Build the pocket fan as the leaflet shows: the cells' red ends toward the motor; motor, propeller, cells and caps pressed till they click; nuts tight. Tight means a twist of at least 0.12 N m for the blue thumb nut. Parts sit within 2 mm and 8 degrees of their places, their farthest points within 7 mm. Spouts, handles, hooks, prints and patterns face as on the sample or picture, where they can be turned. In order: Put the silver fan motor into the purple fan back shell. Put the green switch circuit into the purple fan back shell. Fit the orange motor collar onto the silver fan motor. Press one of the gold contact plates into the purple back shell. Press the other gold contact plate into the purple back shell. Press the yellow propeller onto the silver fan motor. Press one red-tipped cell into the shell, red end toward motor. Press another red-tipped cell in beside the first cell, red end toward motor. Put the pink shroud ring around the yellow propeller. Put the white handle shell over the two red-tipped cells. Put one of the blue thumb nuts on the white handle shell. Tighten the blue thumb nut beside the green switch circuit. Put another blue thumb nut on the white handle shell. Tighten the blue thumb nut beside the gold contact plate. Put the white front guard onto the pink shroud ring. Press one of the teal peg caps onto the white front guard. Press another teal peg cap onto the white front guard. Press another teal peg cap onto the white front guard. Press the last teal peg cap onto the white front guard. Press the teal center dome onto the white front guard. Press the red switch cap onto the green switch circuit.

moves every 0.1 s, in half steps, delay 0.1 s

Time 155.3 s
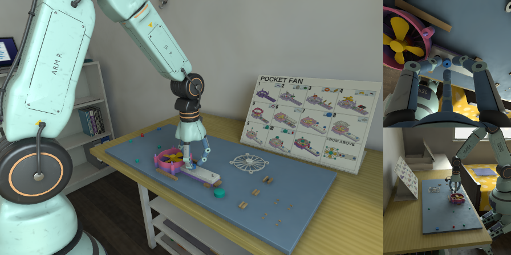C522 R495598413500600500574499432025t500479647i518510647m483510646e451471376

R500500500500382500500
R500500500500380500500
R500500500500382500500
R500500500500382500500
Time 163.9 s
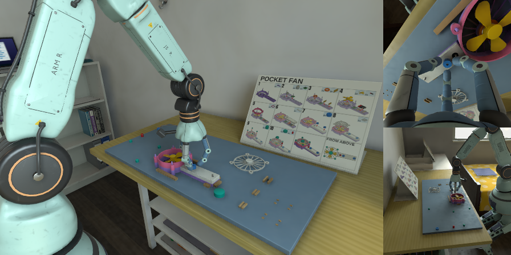C522 R495598413500600500540500592025t500479647i518510647m482511647e451471376

R502500499500382500500
R500500500500380500500
R500500500500382500500
R500500500500382500500
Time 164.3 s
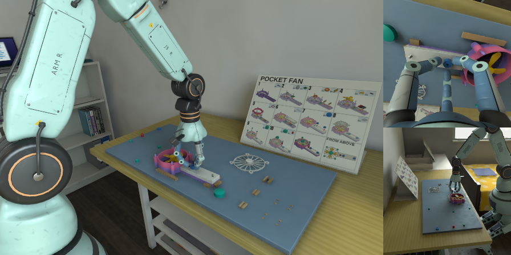C522 R495598413500600500443500582025t500479647i518510647m482511647e451471376

R500500500500380500500
R500500500500382500500
R500502500502380499500
R500504500502390499500
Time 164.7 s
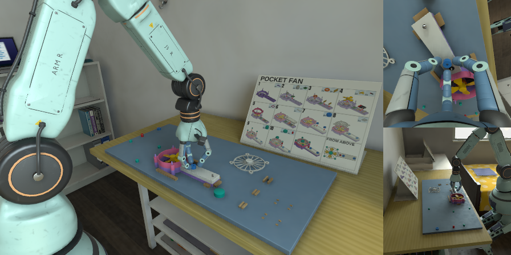C522 R495598413499600500400499507025t500479647i518510647m482511647e451471376

R500502500500432500500
R500500500500476500500
hold
hold
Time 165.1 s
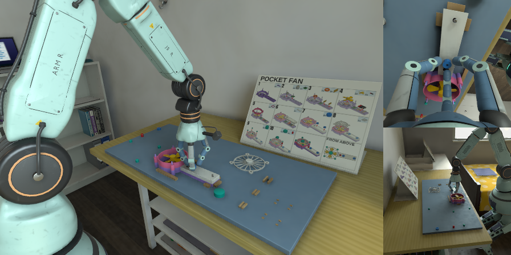C522 R495598413499600500410499456025t500479647i518510647m482511647e451471376

Rt500506500i496497500m504497500
hold
Rt500506500i496497500m504497500
Rt500502500i495498500m505498500
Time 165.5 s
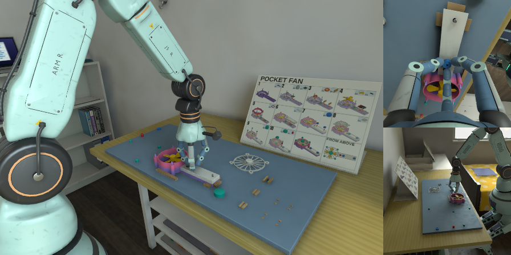C522 R496598413499600500410500456018t500484647i515508647m485508647e451471376

Rt500501499i495498500m505498500
Ri495498500m500500499
Rt500506497i496497497m505497497
R500502500t500511496i491495494m511494494
Rt500509496m510495495
Rt500506498i494497497m507496497
